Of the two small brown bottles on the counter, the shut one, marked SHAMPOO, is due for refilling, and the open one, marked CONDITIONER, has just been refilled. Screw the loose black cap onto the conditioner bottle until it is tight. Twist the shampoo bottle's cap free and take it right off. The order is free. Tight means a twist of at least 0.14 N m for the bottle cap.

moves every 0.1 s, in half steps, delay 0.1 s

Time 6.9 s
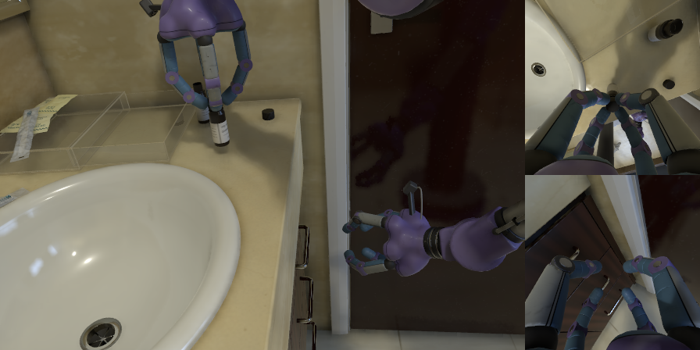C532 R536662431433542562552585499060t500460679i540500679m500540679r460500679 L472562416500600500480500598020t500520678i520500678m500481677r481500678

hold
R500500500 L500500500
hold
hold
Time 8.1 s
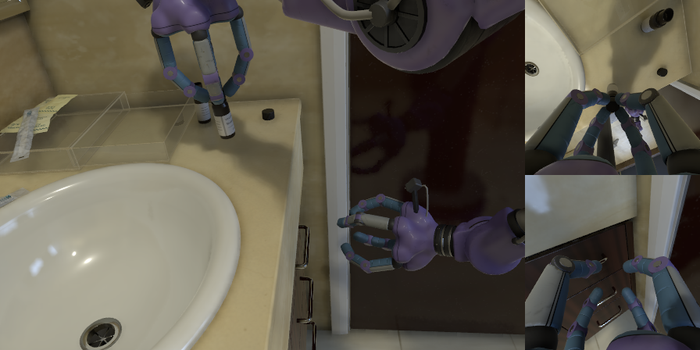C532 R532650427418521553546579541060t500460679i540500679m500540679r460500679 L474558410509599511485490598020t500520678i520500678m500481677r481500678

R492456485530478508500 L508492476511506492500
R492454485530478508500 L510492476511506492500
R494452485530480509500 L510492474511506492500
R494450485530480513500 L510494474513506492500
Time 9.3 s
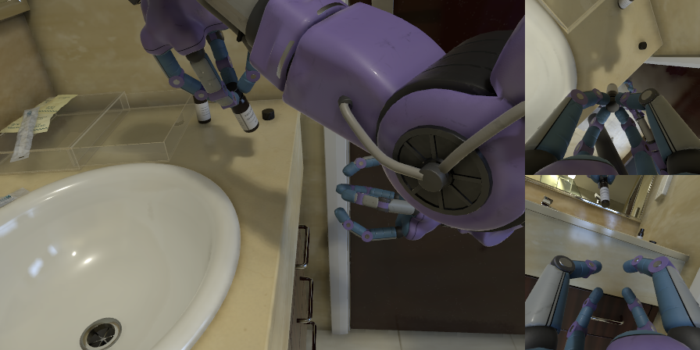C532 R527614412404472508496541591060t500460679i540500679m500540679r460500679 L482552394525590537495464593020t500520678i520500678m500481677r481500678

R498428474522478525500 L513490470513506492500
R500428474524480525500 L513490470513506492500
R502428471524484525500 L515490467513506492500
R500432474526486526500 L515490467513506492500
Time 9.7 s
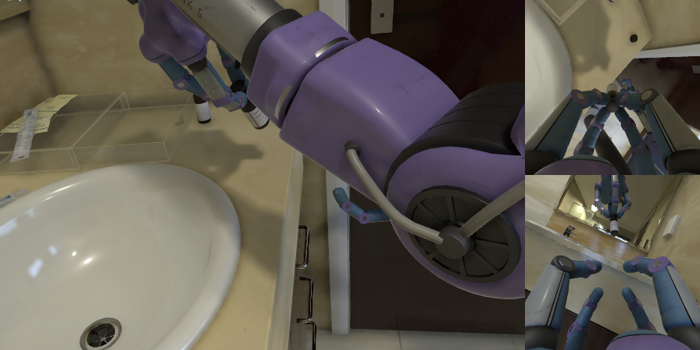C532 R527598406411456488476522595060t500460679i540500679m500540679r460500679 L485550388532584544497455589020t500520678i520500678m500481677r481500678

R500434472528488526500 L517490467513506492500
R500436474528492526500 L519490467511506490500
R501440469526494526500 L519488465511506490500
R500442472527496528500 L519490465511508490500
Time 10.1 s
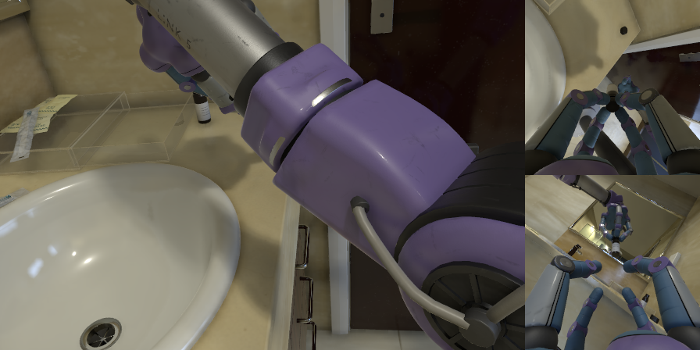C532 R527584399421445471468497595060t500460679i540500679m500540679r460500679 L490547381538578550497447585020t500520678i520500678m500481677r481500678

R496444472527496528500 L521492464511508490500
R491448471527498528500 L521492464511506490500i483501491m499514493
R489452467527500528500 L522494462511506490500
R481456469526502526500 L523496464509506491500
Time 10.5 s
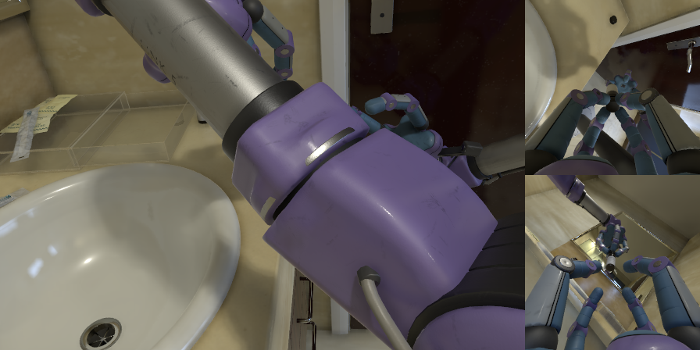C532 R527572392434438458469472591060t500460679i540500679m500540679r460500679 L494545373545571554498440580020t500520678i519500678m500481677r481500678

R471462470526502526500 L523498466507506491500
R452472467526502526500 L525504476507506491500
R440480465524502523500 L522510486505504493500
R459488474516500514500 L511508494
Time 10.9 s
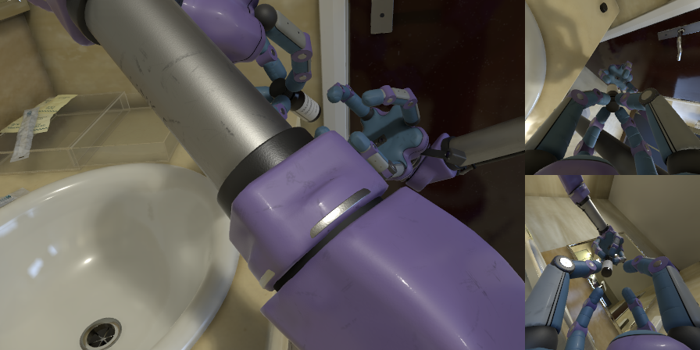C532 R519565385445435447479450584060t500460679i540500679m500540679r460500679 L500545367551565556497436577020t500520678i519500678m500481677r481500678

R486496490 L504504497
hold
L500500500500500498500
R500500502
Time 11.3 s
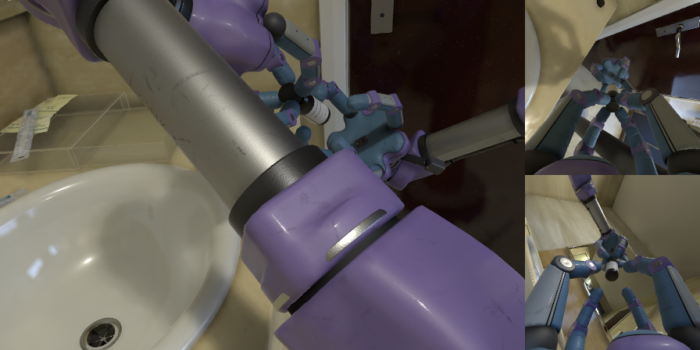C532 R516564382448436444481445581060t500460679i540500679m500540679r460500679 L501546366552564556497436577020t500520678i519500678m500481677r481500678

hold
hold
hold
Rt500512500i488500500m500488500r512500500 L507510509t500484491i475500484m499522486r524500485
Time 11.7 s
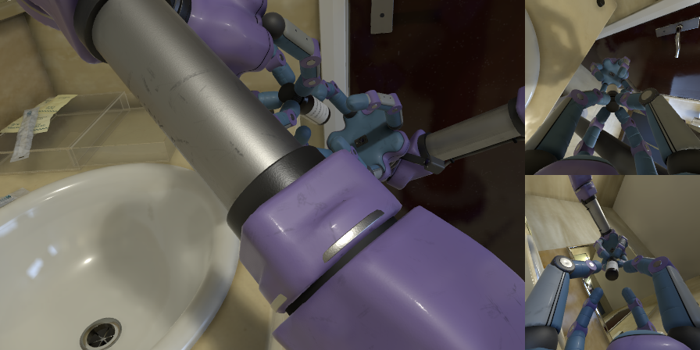C532 R516564382448436444481445581060t500460679i540500679m500540679r460500679 L501546366552564556496436577020t500520678i519500678m500481677r481500678

L515520518t500480488i470500480m499527482r529500481
Rt500513500i488500500m500488500r513500500 L517522520i470500479m499528482r530500480
Rt500513500i487500500m500487500r513500500 L517516516
Rt500506500i493500500m500493500r507500500 L512512512
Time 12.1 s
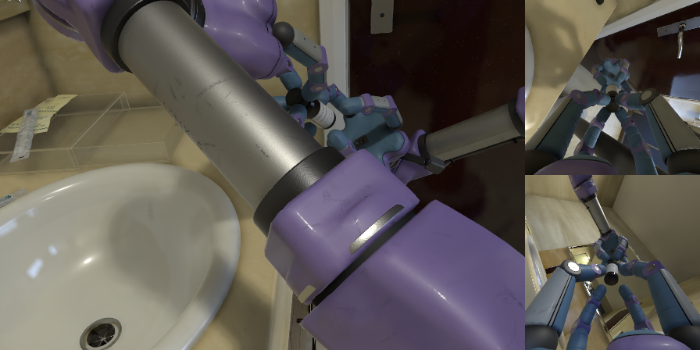C532 R516564382448436444481445581034t500474679i528500679m500528679r473500679 L504550370553564556496436577019t500520678i519500677m500482677r481501677

Rt500506496i490500495m500490495r510500495 L507510509i471501480r530499480
Rt500512492i481500488m500480488r519500488 L505508505
Rt500520487i472500481m500471480r529500480 L505506503
Rt500518490i476500485m500475484r526500484
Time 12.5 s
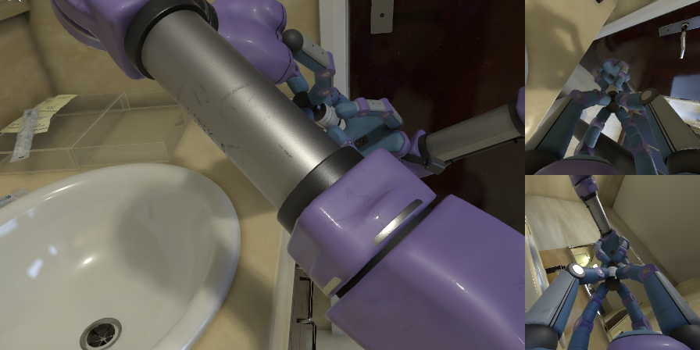C532 R516564382448436444481445581022t500479677i520500677m500521678r479500678 L505551371553564556496436577018t500520677i519500677m500482677r481501677

R498498498t500518489i475501484m499474483r527501483
Rt500519488i474501483m499472482r528501482
hold
Rt500519489
hold
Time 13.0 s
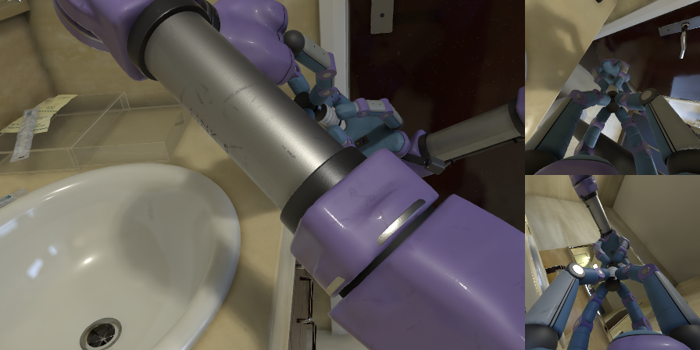C532 R516564382448436444481445581021t500480677i520499677m500521677r479499677 L506551371553564556496436577018t500520677i518500677m499482677r481501677

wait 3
L502502502493490493500
L502502502483480484500
L502502500480476479500
L500502500480476479500
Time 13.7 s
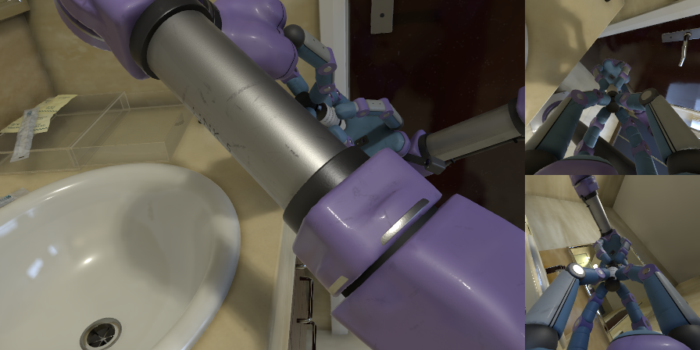C532 R516564383448436444481445581021t500480677i519501676m498521677r479498677 L506551372552564556481444581018t500520677i519500677m500482677r481500677

Ri475498485 L500502500480476479500
Ri476496485m503472482r529504481 L502502502479476479500
L502502502479476479500
L500502502480476479500
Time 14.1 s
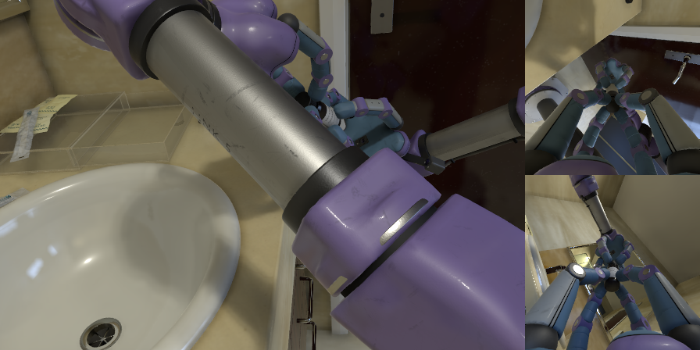C532 R516564382448436444480445581020t500480677i519502676m497521677r479497677 L506551372552564556460461583018t500520677i519503677m502482677r481498677

Ri476495485m505473483r529505481 L500502500480476479500
L502502500480476479500i471496481m494527483r529504480
Ri476494485r529506481 L502502502480476477500i470494481r528506481
L500502502478476477500i470492480m491527483r527507481
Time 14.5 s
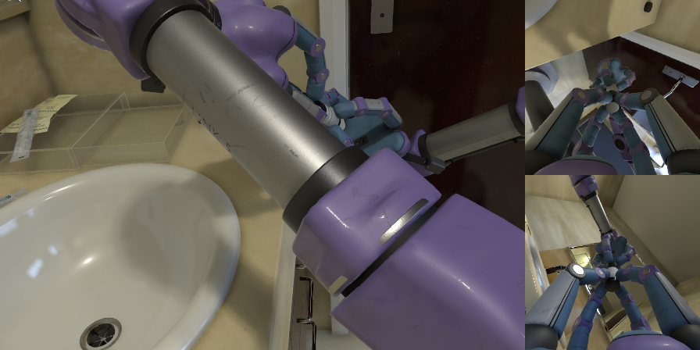C532 R516564382448436444480445581020t500480677i519503676m496520677r479497677 L506551372553564556441480578018t500519677i519506677m505482677r483496676

Ri476492485m507473482r529508481 L500502500479474479500
L502500500480474479500i470490480m490527483r527509482
R500498498500502502500t499518489i477489486m509473483r529510482 L502500500480476477500
L500500502478476477500t501481488i470487480m488527482r526512482
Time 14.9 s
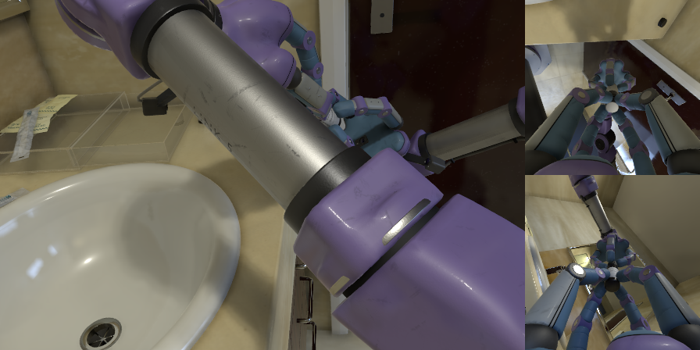C532 R516564382448436444480445581020t500481677i519504676m495520677r480496677 L506551372552564556426501567018t500519677i519506677m506482677r484495676

Rt499518489i476488485m511473483r528512482 L500502500478476477500
L500502500480476479500t501481488i470486479m487527482r526513482
Rt499518489i476487485r528512482 L500502500488484486500
Rt499519488i472493482m502473482r525507483 L502500502t501480488i471494481m497527483r530505480
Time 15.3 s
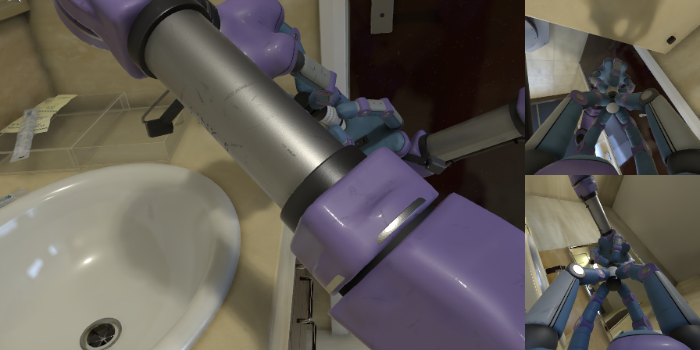C532 R516564382448436444481445581020t500480677i523495678m506520677r483502676 L506551371553564556418520554017t500519677i515493675m491483676r479508677

Rt499516490i473499484m496476486r519504488 Lt501483490i481502488m507523487r529496482
Rt499512493i478507488m489482490r509499494 Lt501488494i490507495m513516492r525492486
Ri481512490m485482491r509494495 L500500500498498498500t500488493i490508495m514516491r526490485
Ri481513490m485482491r509492495 L500502500488486488500i488508493
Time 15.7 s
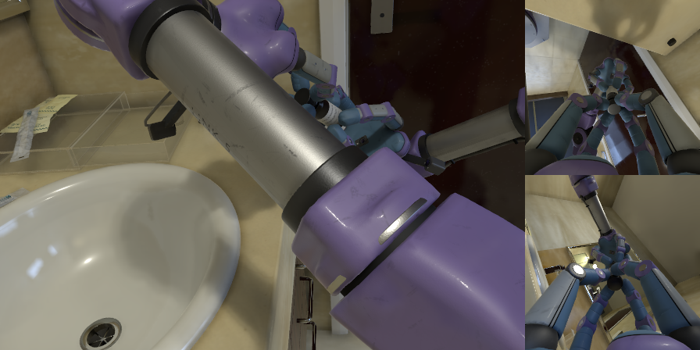C532 R516564382448435444481445581020t500481676i521490677m509521676r484506675 L506551372553564556418521553018t500520678i516496676m494482677r480506678

Rt500513493i479512488m487479489r513493493 L500502500476472475500t500484491i481505488m506520488r527494483
Rt500515491i477511485m491475485r518494489 L500500502466460467500t500482489i475503483m502524485r528496482
Rt500517490i475509484m494471482r524496485 L500500502461454460500t500480488i471502480m500528482r530497480
Rt500518489i474508483m496470480r527498483 L500500502456446454500
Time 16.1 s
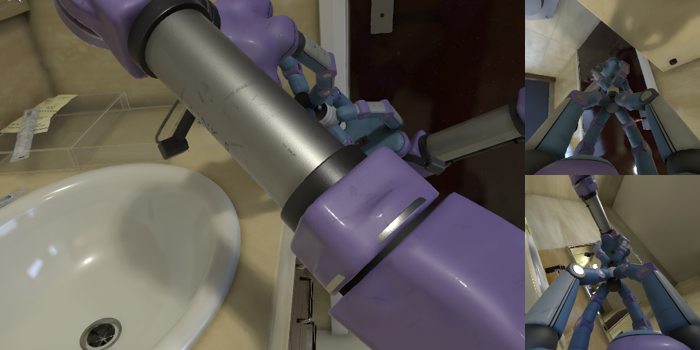C532 R516564382448436444481445581021t500481676i519498677m499522677r479499677 L506551372553564556416550522018t500519677i519498677m499481677r481502677

Ri475505484m499470481r528501483 L500500502453442449500i471503481
Rt500513492i481503488m503476485r523503487 L500500502451440447500m501528482
Ri481502489m504476486 L500500500449440447500
Rt500515491i478502487m504473484r526504485 L500500502449440447500
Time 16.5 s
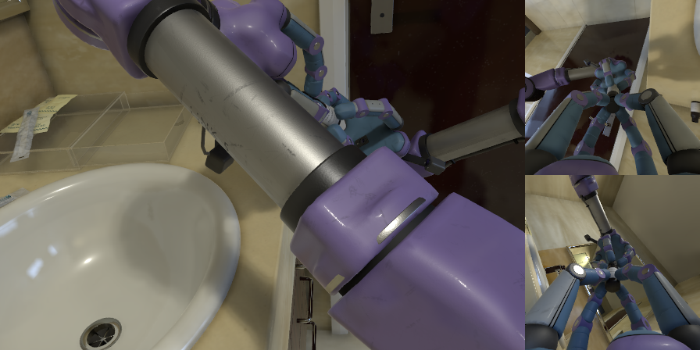C532 R516564382447436444481445581021t500481676i519500677m497522677r479498677 L506551372552564556444575465018t500519677i519499677m499481677r481501677

L500500502451440447500
Rt500512493i483503490m504477487r521503488 L498500500451440447500
Rt500514492i479503488m504474485r524503486 L500500500451438447500i471503481r530496480
Rt500512493i483503490m504477487r521504488 L500502502454442451500
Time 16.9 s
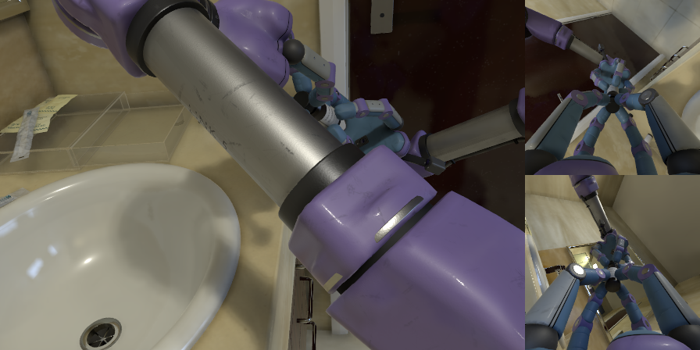C532 R516564382447436444481445581021t500481676i519499677m498522677r479498677 L505551372552564556500566425018t500519677i519499677m500482677r481501677

Rt500511494m504478487 L500502502463456459500
Rt500514492i480503487m504475484r523504486 L500502500475470471500
Rt500516491i477503485m504471482r526503484 L500500500488484486500
Rt500517490i475503484m504470481r528503483 L500500500495496497500
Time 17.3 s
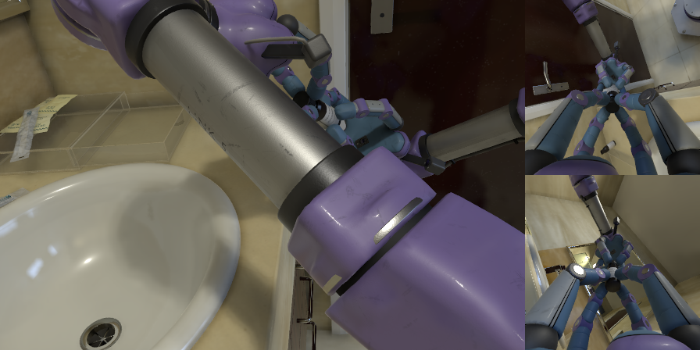C532 R516564382447436444481445581021t500481676i519499677m498522677r479499677 L505551372553564556533546417018t500519677i519500677m500482677r482500677

Rt500511494i483503490m504478487r520504489
Rt500510494r519504489
Rt500507496i489502494m503485492r513503493 Lt500482490i473503483m499525485r526496483
Rt500502499i497501499m500496499r503500499 Lt500485491i477503485m499521487r523496486
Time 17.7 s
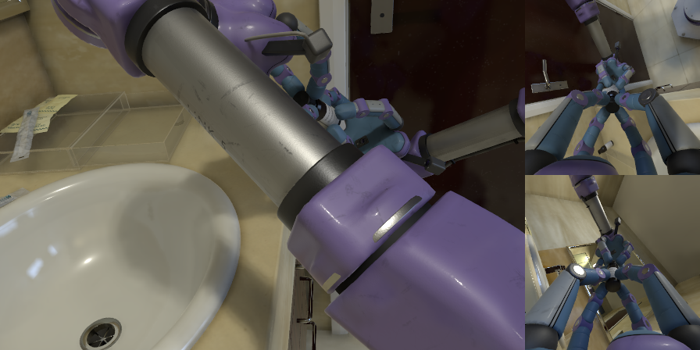C532 R516564382447436444481445581021t500481677i520499677m499522678r479499677 L505551371553564556532546417019t500519678i519500677m501481677r482500677

Rt500499500i501500500m500501500r499500500 Lt500486492i479503487m499519489r521496488
Rt500497500i503500500m500503500r497500500 Lt500488493i480503488m499517490r519497489
Rt500493500i507500500m500506500r494500500 Li481503489m499516491r518497490
Rt500482500i519501500m501518500r482500500 Lt500489494i482503490r517497490
